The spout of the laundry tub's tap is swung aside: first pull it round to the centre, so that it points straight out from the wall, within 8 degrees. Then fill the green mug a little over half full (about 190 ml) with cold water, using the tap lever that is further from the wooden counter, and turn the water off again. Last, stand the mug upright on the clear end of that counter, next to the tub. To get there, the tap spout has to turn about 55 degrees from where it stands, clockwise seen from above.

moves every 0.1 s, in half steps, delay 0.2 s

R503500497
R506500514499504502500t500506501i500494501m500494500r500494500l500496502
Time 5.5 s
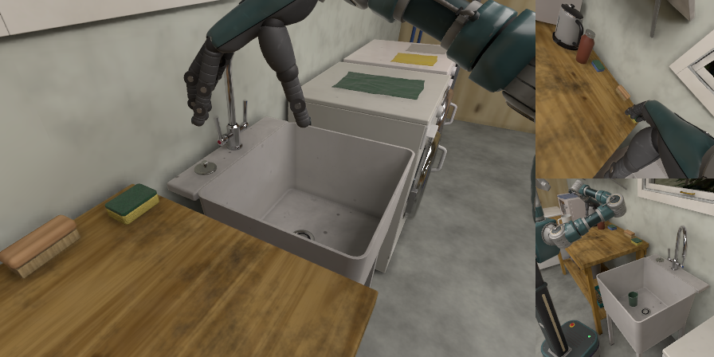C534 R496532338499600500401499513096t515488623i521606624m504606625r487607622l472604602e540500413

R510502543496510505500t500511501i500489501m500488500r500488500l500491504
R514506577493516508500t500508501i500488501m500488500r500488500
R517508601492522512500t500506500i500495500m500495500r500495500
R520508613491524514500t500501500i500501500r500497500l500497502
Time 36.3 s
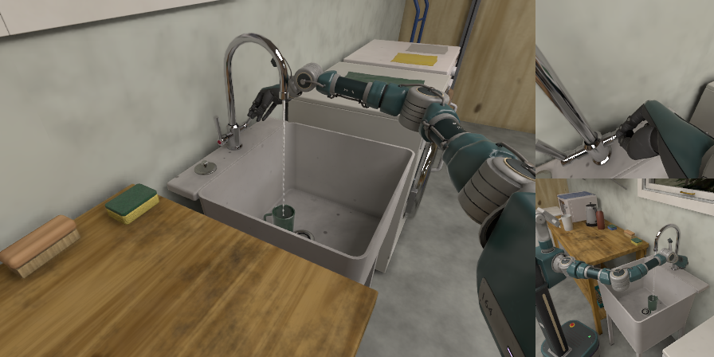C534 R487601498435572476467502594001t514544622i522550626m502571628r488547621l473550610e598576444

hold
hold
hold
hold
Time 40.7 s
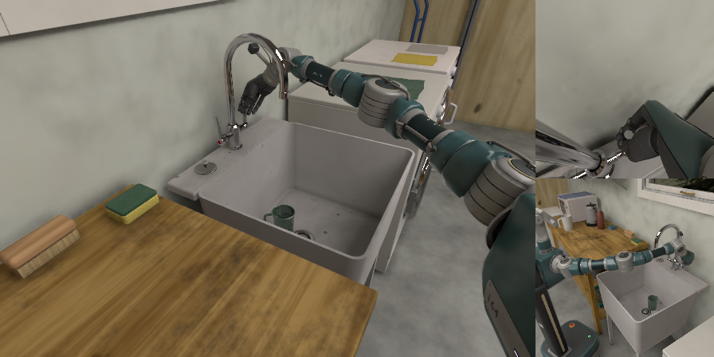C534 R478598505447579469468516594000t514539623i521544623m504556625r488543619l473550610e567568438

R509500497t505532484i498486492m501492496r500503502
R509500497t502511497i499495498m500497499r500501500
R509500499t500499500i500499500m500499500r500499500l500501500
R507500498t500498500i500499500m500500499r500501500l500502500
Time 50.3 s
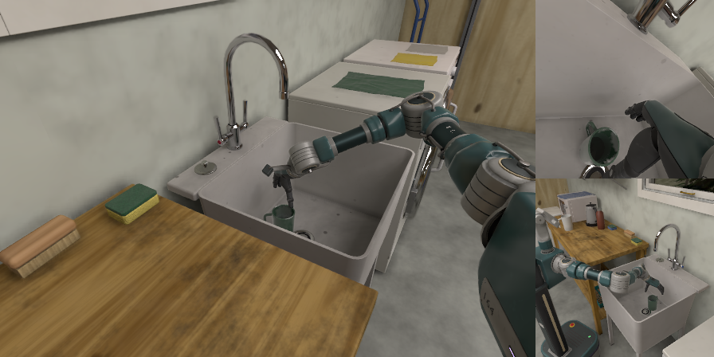C534 R511657463500600500462500592096t515488623i521605624m504606626r488607622l472604602e598579444

hold
hold
hold
hold
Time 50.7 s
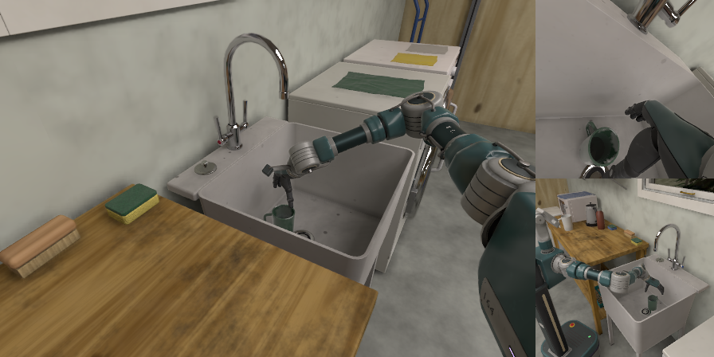C534 R511657463500600500462500593096t515488623i521605624m504606626r488607622l472604602e598579444

R499520489
R497544482
R497558482
R498558487
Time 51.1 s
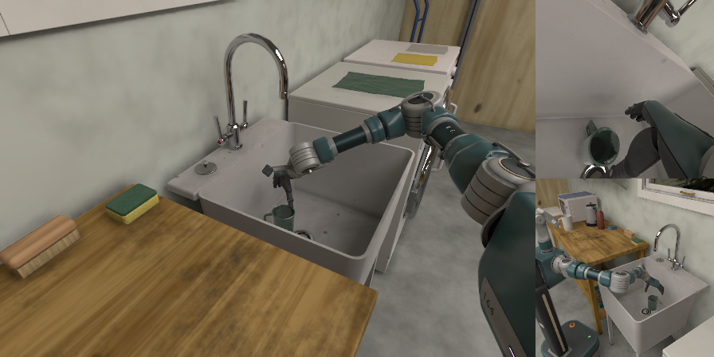C534 R511658463500600500462500593096t515488623i521605624m504606626r488607622l472604602e598579444

R499556491
R500554494
R501550496
R501542498
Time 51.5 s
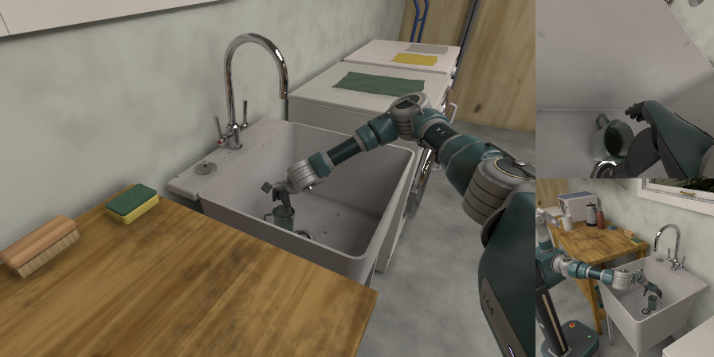C534 R510671460500600500462500592096t515488623i521605624m504606626r488607622l472604602e591581444

R501524498
hold
hold
Rt500509502i500493502m500497500r500497500l500498501
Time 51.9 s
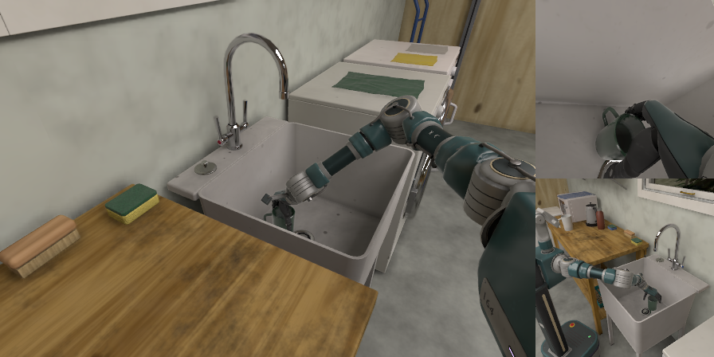C534 R510680460500600500462500592096t515488623i521605624m504606626r488607622l472604602e587583443

Rt500511502i500491502m500495500r500495500l500497502
Ri500495501l500497502
Rt499506500i500501500m500496500r500496500
Rt499504500m500496500r500496500l500498501
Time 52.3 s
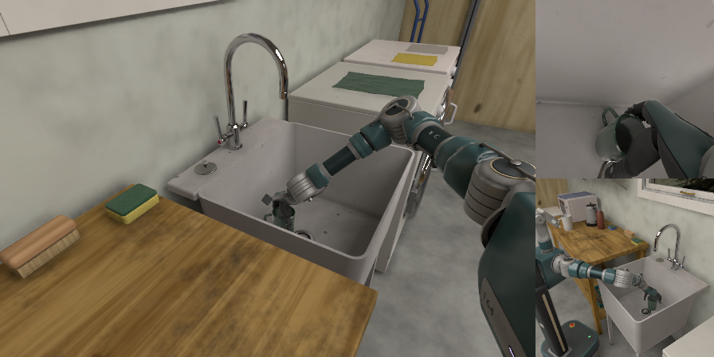C534 R510679460500600500462500592091t516495624i521600626m504603626r488604622l472603603e587583443

Rt500504500m500496500r500496500l500497502
Rt500505500m500495500r500496500
Rt500505500m500495500r500496500l500497501
Rt500505500m500495500r500496500l500495502
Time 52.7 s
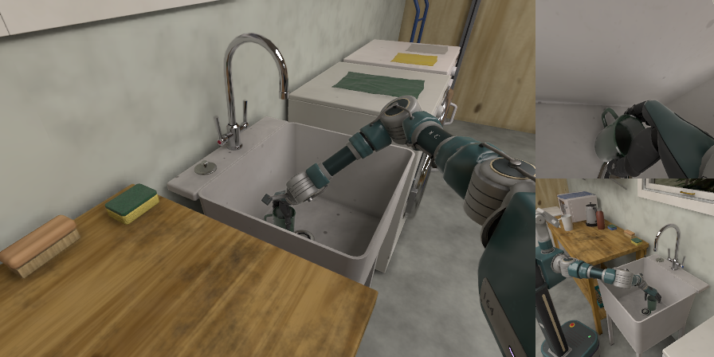C534 R510679460500600500462500592083t515502624i521601626m504598625r488599622l472600605e587583443

Rt500505500m500495500r500496500l500495502
Rt500508500i499496501m500498500r500498500l500501500
Rt501525498i499487503m500494500
Rt503541492i499478503m501488499
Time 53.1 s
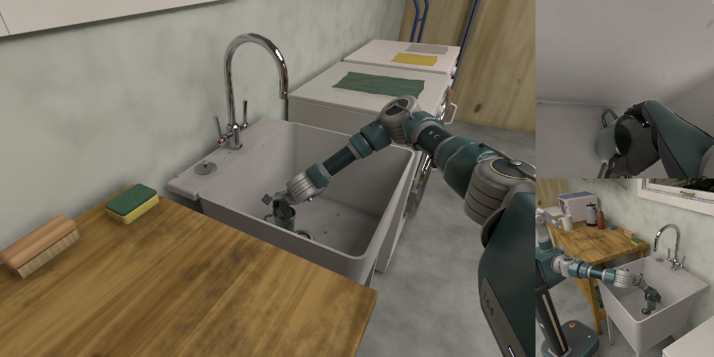C534 R510679460500600500462500592076t515506624i521601626m504594625r488594622l473591609e587583443

Rt503544489i499476502m501485499
Rt504545488i499475500m501484498r500499500l499500500
Ri499479500m500483498r500498500l500499500
Ri499482500
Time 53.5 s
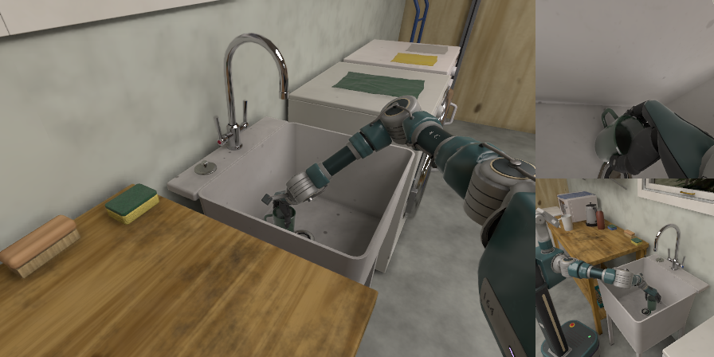C534 R510679460500600500462500592070t515509625i521595627m504594625r488593622l473593608e587583443

Rr500494500
hold
R501494498
R501474498
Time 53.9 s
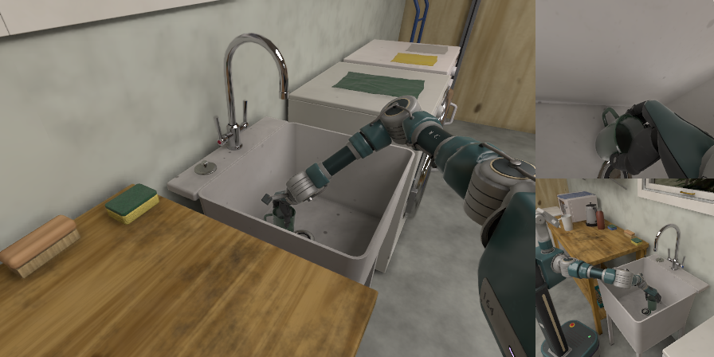C534 R510679460501600500462500592068t516511625i521593626m503595625r488592622l473589609e587583443

R499450496501498502500
R499430489502494501500t501543488m502481499r500495500
R496422478500488500500
R490412464500480500500
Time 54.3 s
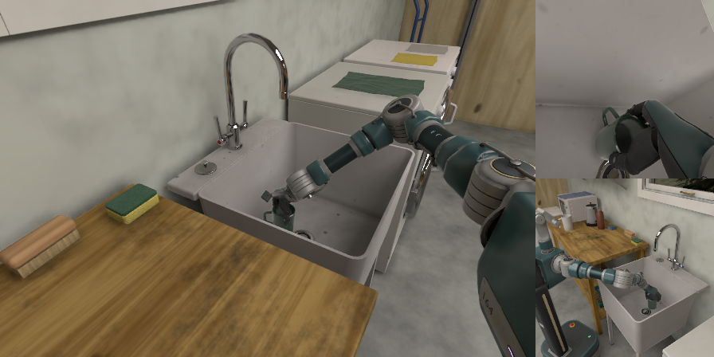C534 R510675460500600500462500592068t517511625i521593626m503595625r487591622l474589609e590582444

R486406450500474500500
R483400440500470500500
R481400438500466500500
R483400438500466500500t500543488r501495500
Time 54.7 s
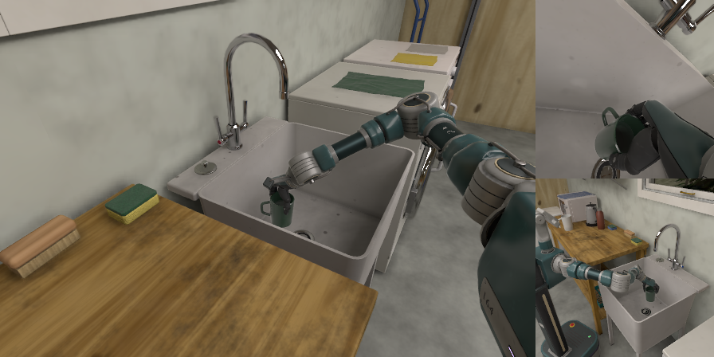C534 R508658453500600500450500587068t516511625i521593626m504595625r487591622l474589609e597580444

R483400438498466499500
R483400438498466499500
R481400438500466500500
R482402436500466500500
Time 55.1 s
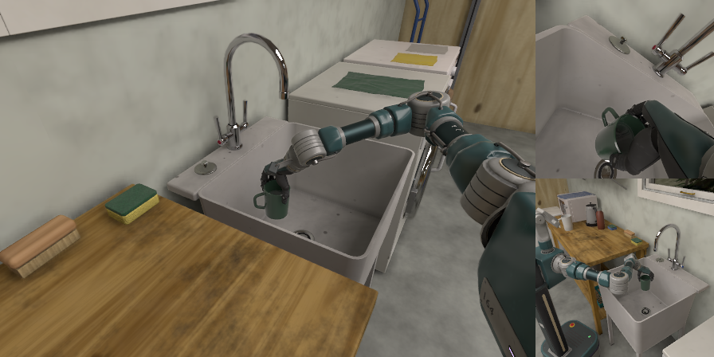C534 R504638441500600500431500572068t516511625i521593626m504595625r488591622l474589609e601578444

R483404434500466500500
R481406432500466500500
R481408427500466500500e466472496
R480412423500464500500
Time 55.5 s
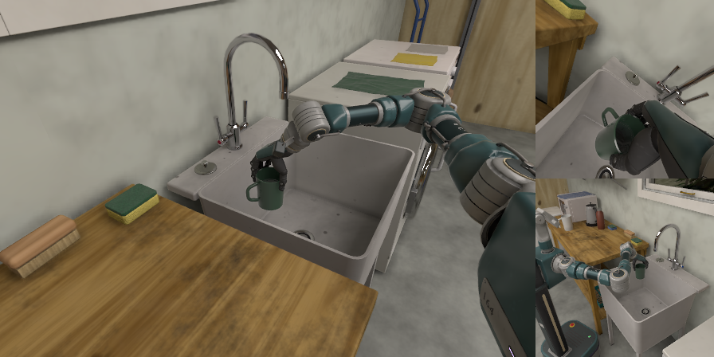C534 R500618428500600500415500553068t515511625i521592626m504595625r488591622l473589609e598576444

R479416418500464500500
R478422414498462499500
R479424412500462500500
R478426409500462500500
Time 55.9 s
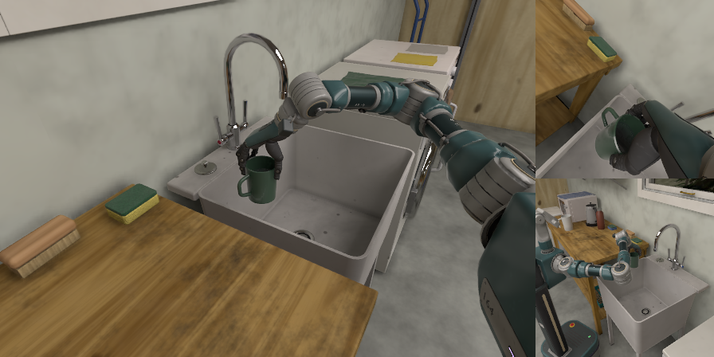C534 R495600413500600500405500530068t515511625i521592626m504595625r488591622l473589609e590570443

R476430407499462502500e445460481
R475438404498464501500e444458477
R474446400500468500500e440456471
R469458396500472500500e431460464
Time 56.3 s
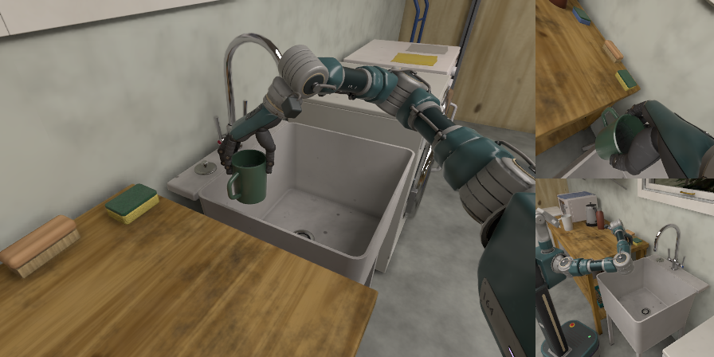C534 R490586394500600500400500503068t515511625i521592626m504595625r488591622l473589609e577562440

R464466393499474502500e429466459
R462480392499480502500e428472455
R462488392500484500500e430472449
R461498394500486500500e431476445
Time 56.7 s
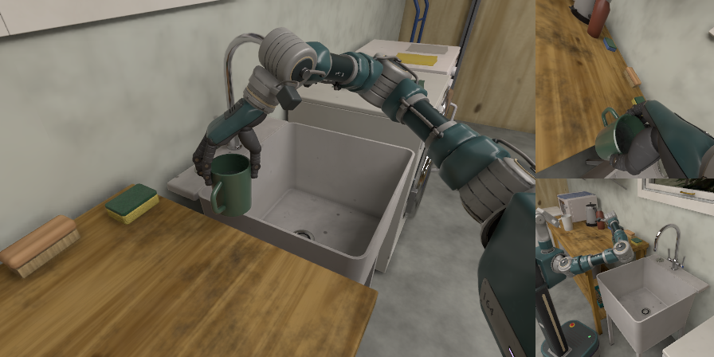C534 R483577374500600500402500482068t515511625i521592626m504595625r488591622l473590609e563553432

R462502398499488502500e435482445
R471504416499492502500e448488453
R479500439498494501500e463494464
R491498468
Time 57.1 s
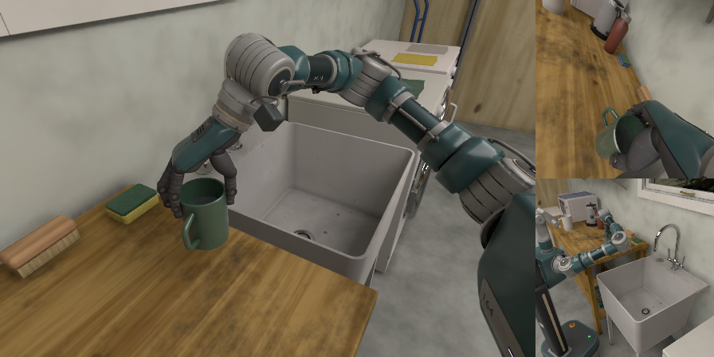C534 R474576352500600501404500471068t515511625i521592626m504595625r488591622l473590609e548547421

R499498489500498500500
R502496499
hold
R501500498
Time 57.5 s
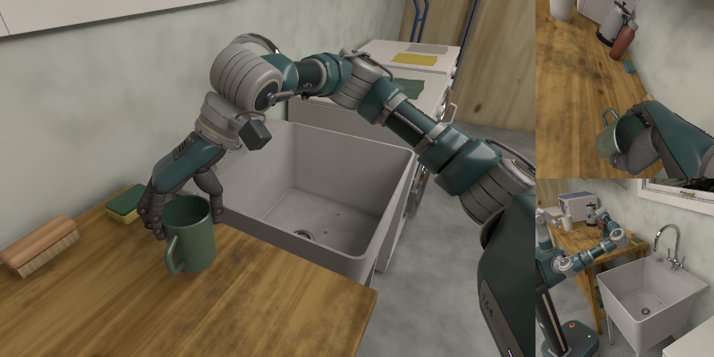C534 R471577344500600500405500468068t515511625i521592626m504595625r488591622l473590609e543546416

R501516498
R502534499
R502546499
R502548499
